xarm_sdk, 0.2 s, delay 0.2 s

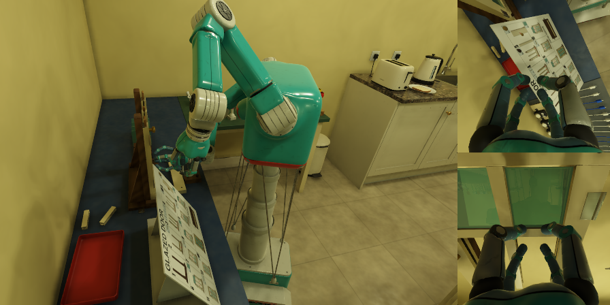R 473 129 920, 92 39 0, -27 64 72, 36, tips 0 -25 123, 25 0 123, 0 25 123, -25 0 123. L 274 441 1139, 30 -15 -94, -81 -56 -16, 19, tips 0 16 123, 17 0 123, 0 -16 123, -17 0 123. Base. Camera 123 1025 1585, 5 -84 -55, -99 -11 7
right.set_servo_cartesian([473.2, 128.6, 920.3, 90.0, 44.3, 113.0])
right.set_gripper_position(242)
right.move_thumb(0.0, -24.7, 122.9)
right.move_index(24.7, 0.0, 123.0)
right.move_middle(0.0, 24.6, 123.1)
right.move_ring(-25.0, 0.0, 122.6)
left.set_servo_cartesian([274.1, 441.4, 1139.1, -170.1, -16.9, -58.6])
left.set_gripper_position(131)
left.move_thumb(0.0, 16.4, 122.9)
left.move_index(16.7, 0.0, 123.1)
left.move_middle(0.0, -16.4, 122.9)
left.move_ring(-16.9, 0.0, 123.0)
base.move(0.0, 0.0, 0.0)

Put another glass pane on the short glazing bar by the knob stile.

right.set_servo_cartesian([452.6, 120.0, 921.2, 89.9, 44.4, 112.9])
right.set_gripper_position(245)
right.move_index(24.3, 0.0, 122.9)
right.move_middle(0.0, 24.7, 123.1)
right.move_ring(-25.2, 0.0, 122.6)
left.set_servo_cartesian([274.1, 441.2, 1139.2, -170.1, -16.8, -58.6])
left.set_gripper_position(130)
left.move_thumb(0.0, 16.1, 122.8)
left.move_index(17.6, 0.0, 123.1)
left.move_middle(0.0, -17.1, 123.4)
left.move_ring(-17.0, 0.0, 123.0)
base.move(0.1, 0.0, 0.0)
